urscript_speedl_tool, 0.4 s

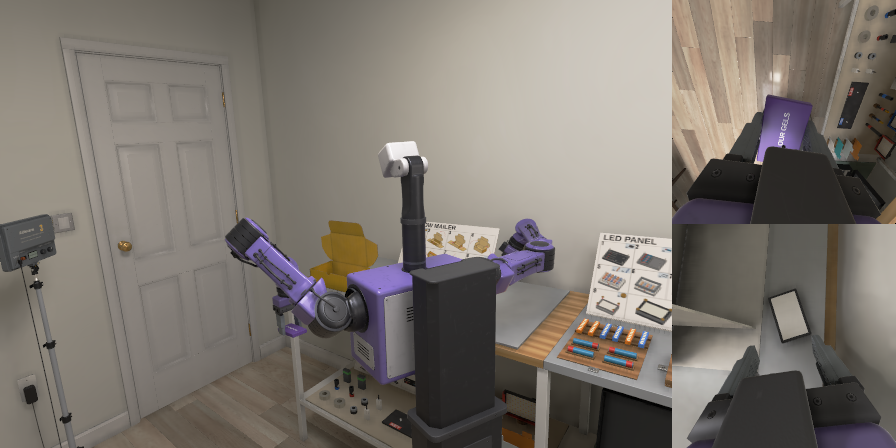R 658 582 1703, -46 85 26, 50 1 87, 76. L -199 624 1338, 0 100 0, 77 0 64, 57. Base. Camera 655, -1 20 98, 100 6 0

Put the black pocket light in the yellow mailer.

speedl(in_tool([0.007, 0.007, 0.019, -0.01, -0.01, 0.00]), a=5) # right
rq_move(48) # right
speedl(in_tool([0.000, 0.000, 0.000, 0.00, 0.00, 0.00]), a=5) # left
rq_move(135) # left
set_base([0.000, 0.000, 0.000])
